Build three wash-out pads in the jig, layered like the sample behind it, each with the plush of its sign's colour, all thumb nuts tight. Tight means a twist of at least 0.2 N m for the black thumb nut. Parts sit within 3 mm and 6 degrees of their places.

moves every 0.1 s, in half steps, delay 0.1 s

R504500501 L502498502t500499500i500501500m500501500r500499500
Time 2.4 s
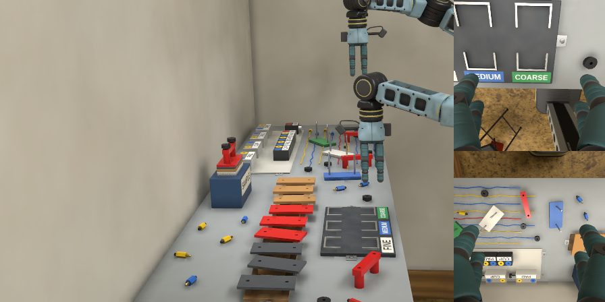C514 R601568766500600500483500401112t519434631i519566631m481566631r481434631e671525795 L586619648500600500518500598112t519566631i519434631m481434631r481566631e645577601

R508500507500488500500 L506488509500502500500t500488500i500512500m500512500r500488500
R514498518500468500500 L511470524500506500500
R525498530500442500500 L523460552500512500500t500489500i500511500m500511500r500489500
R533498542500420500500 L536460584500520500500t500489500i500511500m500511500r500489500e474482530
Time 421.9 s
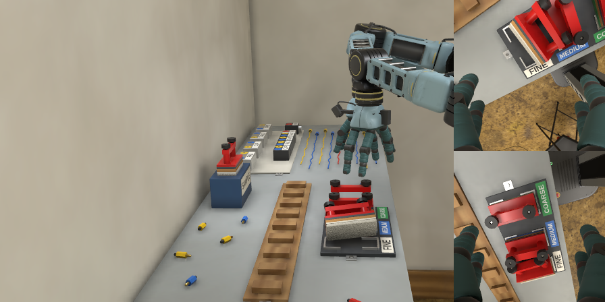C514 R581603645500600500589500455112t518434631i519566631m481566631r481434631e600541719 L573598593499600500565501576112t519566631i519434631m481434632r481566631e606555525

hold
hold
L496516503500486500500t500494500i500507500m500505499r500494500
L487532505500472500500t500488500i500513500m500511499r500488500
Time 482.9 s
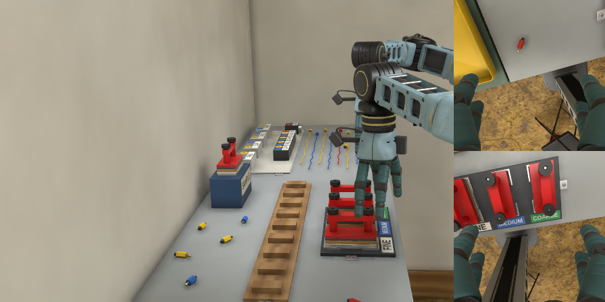C514 R582598638500600500534500594112t519434631i519566631m481566631r481435631e629551698 L563598528500600500547500588112t519566631i519434631m481434631r481566631e594556459

done
